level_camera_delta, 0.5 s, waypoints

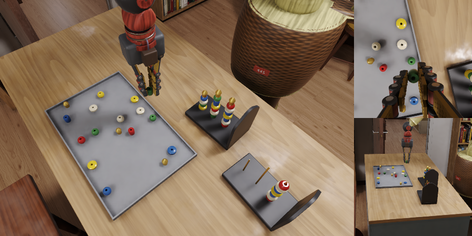R -80 514 443, 0 100 1, 88 0 47, 17. Base. Camera 668, 0 83 55, 100 0 0

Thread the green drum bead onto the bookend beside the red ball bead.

R597476424501492499497 B500500500
